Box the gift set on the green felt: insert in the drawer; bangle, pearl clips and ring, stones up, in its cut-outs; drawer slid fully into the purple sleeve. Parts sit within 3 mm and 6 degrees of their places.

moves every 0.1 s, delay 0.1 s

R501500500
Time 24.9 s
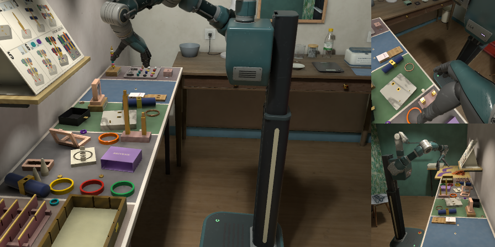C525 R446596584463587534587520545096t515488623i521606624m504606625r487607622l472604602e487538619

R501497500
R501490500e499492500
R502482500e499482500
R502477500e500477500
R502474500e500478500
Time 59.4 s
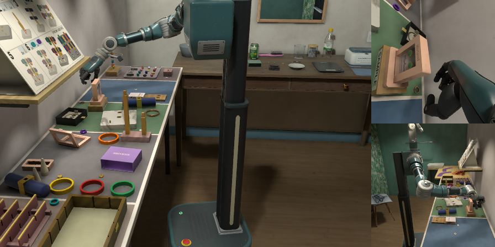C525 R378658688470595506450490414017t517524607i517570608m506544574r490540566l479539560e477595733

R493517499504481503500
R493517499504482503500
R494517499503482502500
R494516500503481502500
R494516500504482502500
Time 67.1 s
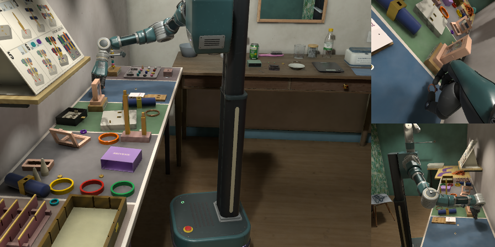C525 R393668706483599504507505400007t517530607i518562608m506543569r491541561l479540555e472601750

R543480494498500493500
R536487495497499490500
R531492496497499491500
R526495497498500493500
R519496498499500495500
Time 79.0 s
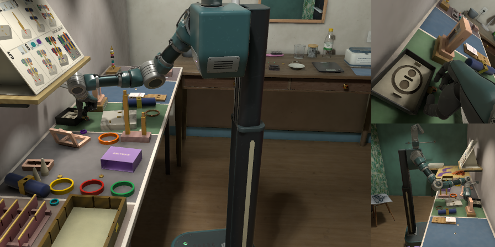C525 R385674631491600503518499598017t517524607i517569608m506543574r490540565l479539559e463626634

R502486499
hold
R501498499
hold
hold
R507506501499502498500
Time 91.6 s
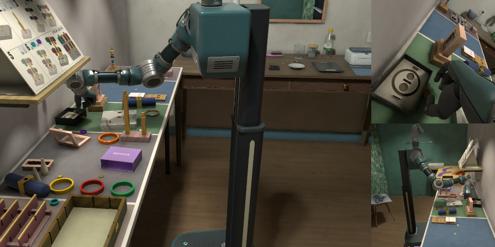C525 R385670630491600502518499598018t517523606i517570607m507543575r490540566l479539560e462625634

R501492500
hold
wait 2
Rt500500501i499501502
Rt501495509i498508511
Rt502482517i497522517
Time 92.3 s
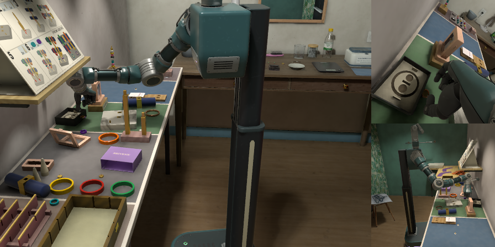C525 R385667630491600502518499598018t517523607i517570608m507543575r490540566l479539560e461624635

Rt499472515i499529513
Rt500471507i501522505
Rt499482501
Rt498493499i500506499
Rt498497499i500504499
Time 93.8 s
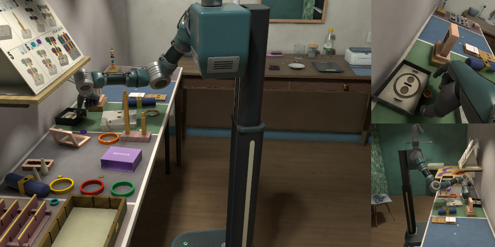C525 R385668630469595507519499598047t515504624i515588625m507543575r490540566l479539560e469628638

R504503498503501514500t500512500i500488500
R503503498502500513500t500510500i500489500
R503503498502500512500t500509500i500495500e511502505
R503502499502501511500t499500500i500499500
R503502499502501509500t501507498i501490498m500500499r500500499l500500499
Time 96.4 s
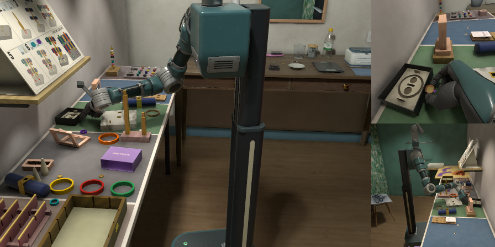C525 R386675629436575514520499598009t515531625i515565625m506543574r490540566l478539559e481633639

Rt500503499i500497499m500500499r500500499l501500499
Rm500500497r500500497l501500498
Rt501506499i501495499
Rm500500497r500500497l500500498
Rt500505499r500501498
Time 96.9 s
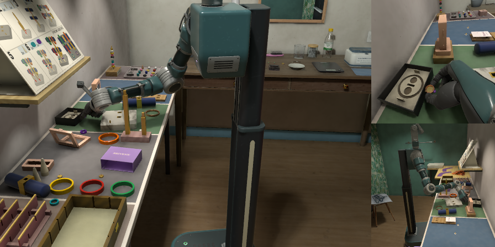C525 R386675629436575514520499598007t515532625i515564625m506544572r490540563l479539557e481633639

Rm500500498
hold
hold
R501498499
R501493499
R500484500501499499500
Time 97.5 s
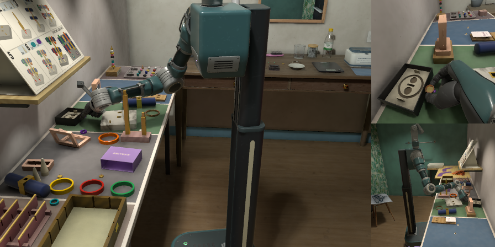C525 R386675629436575514520499598007t515532625i516565625m506544569r490541562l479539556e481633639

R500482502504495497500
R499486504507490495500e497490516
R498490507509487494500e497488520
R496490511510486493500e498486521
R496490513510486493500
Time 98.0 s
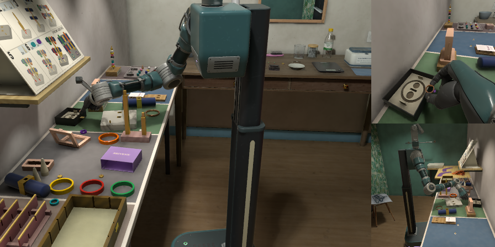C525 R385668631439578513507489599007t515532625i516564625m506544569r490541562l479539556e480630646

R495490515510486493500
R494491515510486492500
R494492513511486492500
R494493510511487492500
R494495508510487491500
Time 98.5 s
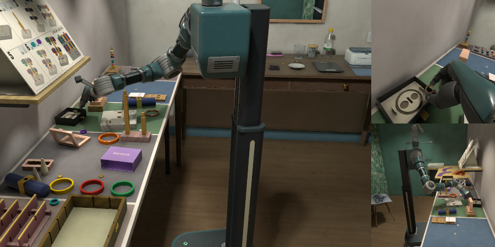C525 R381664640448584514479471593007t515532625i516564625m506544569r490541562l479539556e480622656

R495497505510487491500
R495499502510488491500
R494501498510488490500
R494502497510488489500
R495502495510489489500e490492501
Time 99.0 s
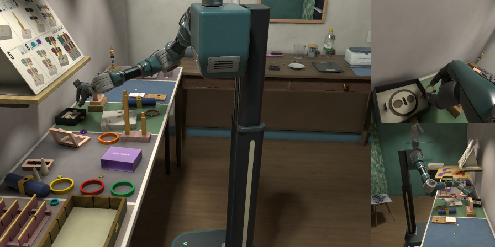C525 R378663642460589519452461579007t515532625i516564625m506544569r490541562l479539556e478616660

R495503494510490489500t502505499l500501499e489493499
R494504493509489488500
R494504492509489487500
R495504491509490487500
R495505491509491487500
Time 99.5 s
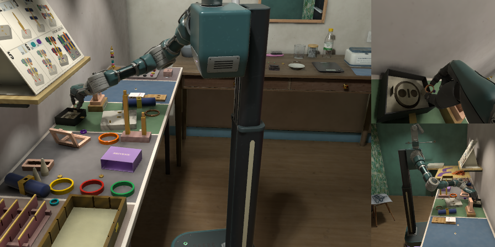C525 R375665640474592528430462561007t516532625i516564625m506544569r490541562l478540556e472613659

R494504492508491487500
R494504492508491487500t499505499
R495504492508491486500
R496505491508490486500
R496504491508491486500
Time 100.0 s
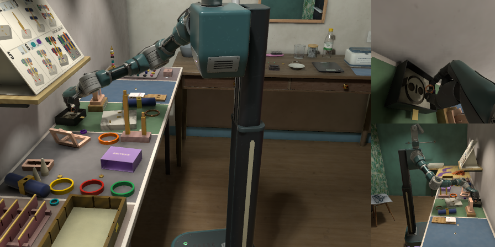C525 R372668636493591541412476540007t515532625i516565625m506544569r490541562l478540556e465612654

R496504492508492487500
R496503493507492488500
R497503494506493490500
R498502495504495492500
R500501496504496494500
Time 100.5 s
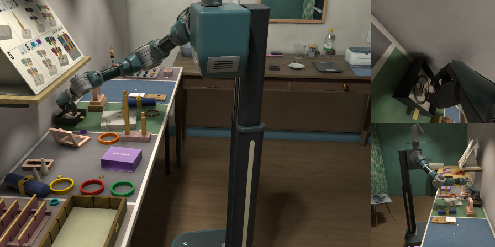C525 R370670633507585553403493523007t515532625i516565626m506544569r490541562l478540556e458611648

R500500497503497496500
hold
hold
hold
R502502502499502501500
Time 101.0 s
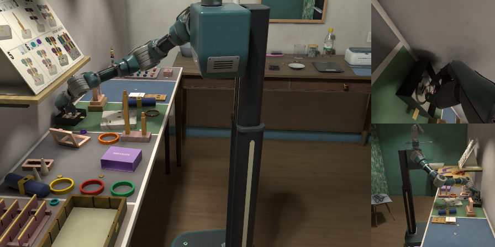C525 R370671632510582557402499519007t515532625i516565626m506544569r490541562l478540556e456610646

R503505503499503501500
R503505503
R502502502500501500500
R502501502
R501501500501500500500
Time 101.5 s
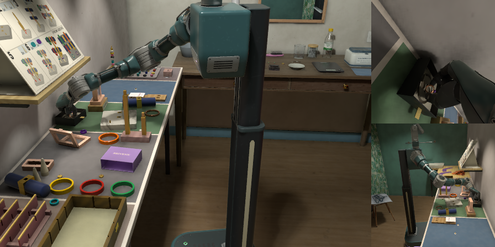C525 R371673634511582556402499522007t515532625i516565626m506544569r490541562l478540556e457611646

R501501498506500499500e493499492
R500501495512500498500
R500503493516500497500
R500503493515500497500
R501501496509500498500t503505498
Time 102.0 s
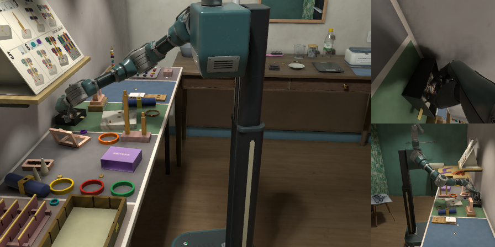C525 R370674633514571570402498521007t514532625i516565626m506544569r490541562l478540556e453612640

R501500500
R501500501501500500500
hold
hold
Rt502503499i500497499
Rt501501500i500499500
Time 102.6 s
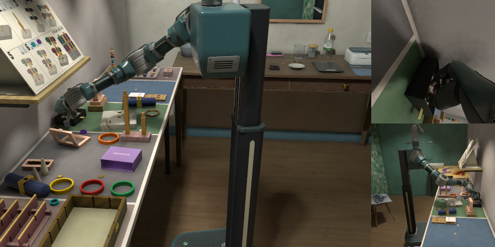C525 R370674633515566573402498521007t515532624i516565626m506544569r490541562l478540556e452612637

Rt500499500i500501500
Rt500499500i500501500
Rt500498500i500502500
Rt501498500i500502500
Rt501498500
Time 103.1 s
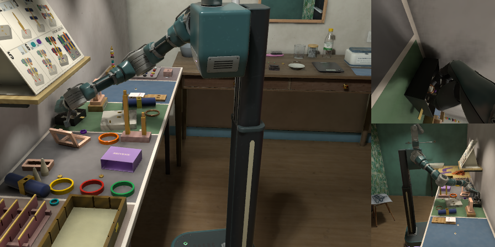C525 R370674633515566573402498521009t514531624i515566626m506544569r490541562l478540556e452612637

Rt501498500
Ri500501500
Rt501498500i500501500
R501499499499500500500
R501497500496500501500i500501500
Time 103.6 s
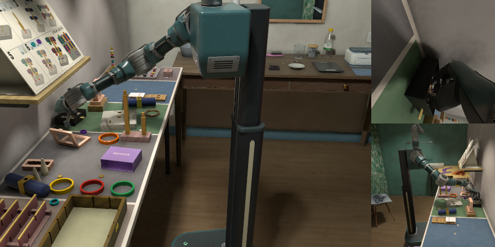C525 R370674633515566573402498521011t514529624i515567626m506544569r490541562l478540556e452613637

R501496501492500502500
R501494502487500503500t501499501i500499500m500500501r500500501l500500501
R501493502485500504500m500500502r500500502l500500502
R501494502486500503500m500499503l501499503
R500495501488500503500m500500502r500500502
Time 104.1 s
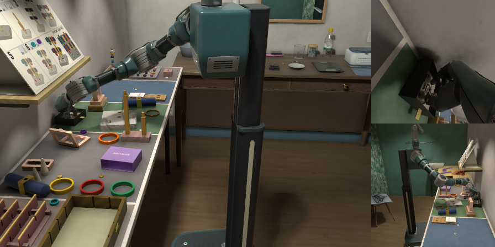C525 R370673633512579560402498522013t515527625i516568626m506544570r490541563l478540556e455611644

R500496500491500502500m500500502r500500502l500500501
R501497500493500501500m500500502l500500501
R501498500496500501500m500500502r500499501
Rr500499501
hold
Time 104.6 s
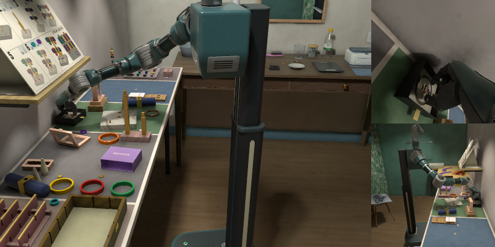C525 R370672633510588547403499522013t515527625i516567626m506543574r490541565l479539559e458610649

hold
R501488499
R502475499e497489508
R502463500
R502457500
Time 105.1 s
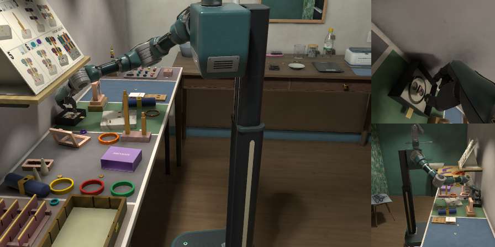C525 R370665633509588547402498522013t515527625i516567626m506543574r490540566l479539559e458608651

R501454499
R502456499
R500458498
R505498497501500500500 B500500500
hold
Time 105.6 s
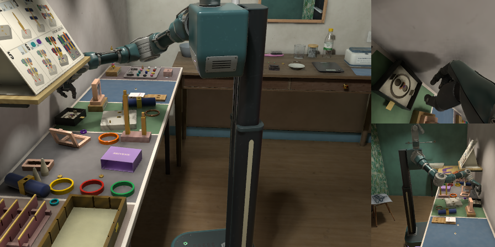C525 R371652636511587548403500523013t515527625i516567626m506543574r490540566l479539559e458603655

hold
hold
hold
R509508500
R518517504
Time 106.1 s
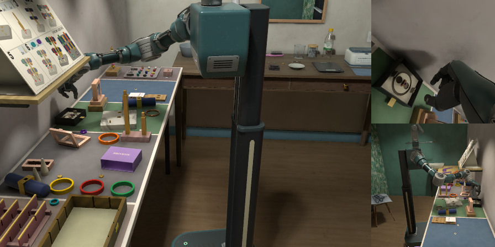C525 R372653635512587548403500523013t515527625i516567626m506543574r490540566l479539559e458603655

R523521511
R521519513
R513512508
hold
hold
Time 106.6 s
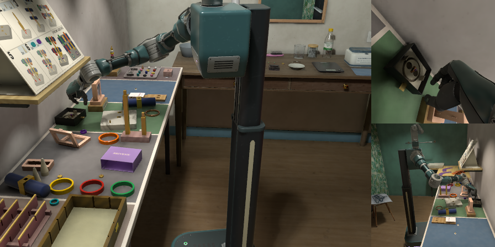C525 R381662639511587548403500522013t515527625i516567626m506543574r490540566l479539559e465605660

hold
R501499500
hold
Rt500499500i499501500m500500501
Rt499491501i500511502m499500511
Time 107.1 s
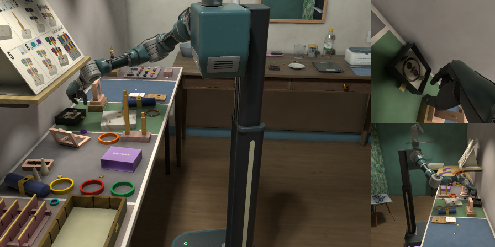C525 R381662639512587548403501522013t515527625i516567626m506543574r490540566l479539559e465605660

Rt499477502i500524502m498515535
Rt500468500i504529500m498543547
Rt501470497i507526497m500555538
Rm502546516
Ri505507498m502526502
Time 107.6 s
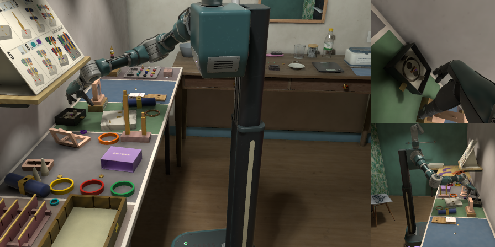C525 R381662639512587549403501522078t515496625i519599626m504580624r490540566l479539559e465605660

Rm501512499
Rm500505499
R508498497500500501500t500505501i500495500m500494499
R519497494500499503500t500511501i500489500m500488499
R532494490500497503500t500513501i500490500m500488500
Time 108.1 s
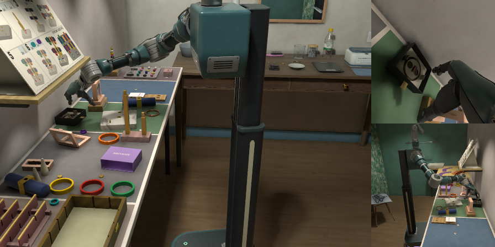C525 R383661638511587548402500522095t515491624i523600626m506602625r490540566l479539559e466605661

R541488486499496503500t500513500i500494498m500488500
R543481481496494502500t500512500i500493499m500487500e519485522
R542477477492492500500t500512500i500488500m500488500
R542478476489491497500t500513500i500487500m500488500
R543482476487491494500t500511500i500488500m500488500
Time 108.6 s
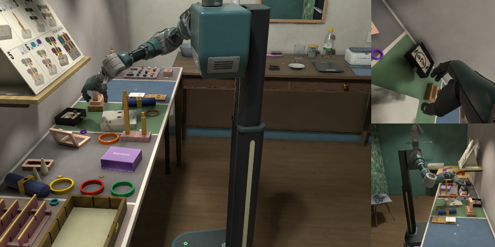C525 R404653629502591542401497511056t515511625i523583625m506582625r490540566l479539559e476600671

R541492477487491492500t500509500i500488500m500488500
R539504479487492490500t500509500i500490500m500495500
R535513480486492489500t500502500i500495500m500495500
R530517480487492489500t500503500i500497500
R529520479488492490500m500499500
